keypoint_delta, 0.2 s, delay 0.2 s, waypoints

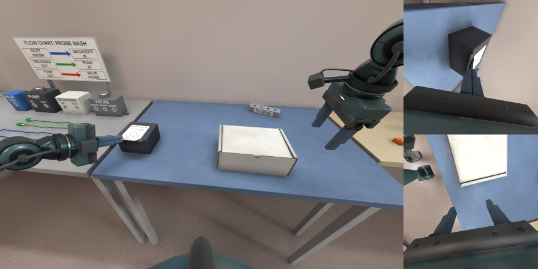R 320 227 304, 2 99 17, 10 -17 98, 69. L -281 307 379, 53 42 74, 8 -89 45, 0. Base. Head 0 37. Camera 1251, 0 60 80, 100 0 0

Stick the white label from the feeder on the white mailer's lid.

R500500500499500501500499501 L500487499500504498500496502 B499501500
